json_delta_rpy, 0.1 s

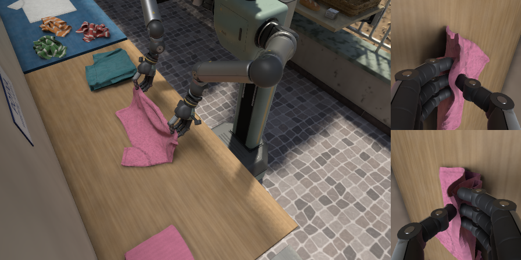R 567 -176 975, 57 1 -82, -82 0 -57, 0, tips 0 -7 143, 23 11 147, 0 11 145, -23 11 147. L 566 171 975, 57 0 -82, 82 0 57, 1, tips 0 7 143, 23 -12 147, 0 -11 145, -23 -11 146. Base. Camera 903 858 1898, -35 -53 -77, -83 55 -1

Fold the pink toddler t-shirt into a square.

{"right": {"position": {"x": -7.3, "y": 0.0, "z": -7.7}}, "left": {"position": {"x": -7.7, "y": 0.3, "z": -5.9}}}
